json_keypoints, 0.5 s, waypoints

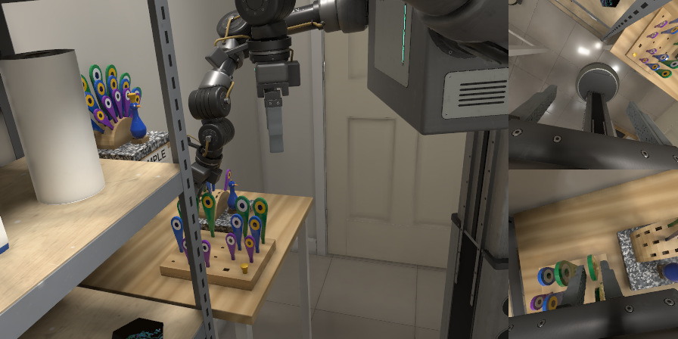R 581 -249 148, 41 -15 -90, -35 -94 0, 24. L 362 139 440, 0 0 -100, 0 -100 0, 110. Base. Camera 382 836 663, 2 -93 -38, -100 1 -8
{"right": {"points": [531.7, -230.8, 256.2, 588.7, -228.4, 148.4, 573.2, -269.5, 148.3]}, "left": {"points": [361.8, 138.7, 559.9, 361.9, 73.6, 439.9, 361.7, 203.6, 439.9]}, "base": [0.0, 0.0, 0.000]}

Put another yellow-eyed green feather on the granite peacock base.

{"right": {"points": [537.3, -233.5, 241.6, 594.6, -230.9, 133.9, 579.2, -272.0, 133.7]}, "left": {"points": [361.8, 138.8, 559.9, 361.9, 73.7, 439.9, 361.7, 203.7, 439.8]}, "base": [-0.1, 0.0, 0.000]}
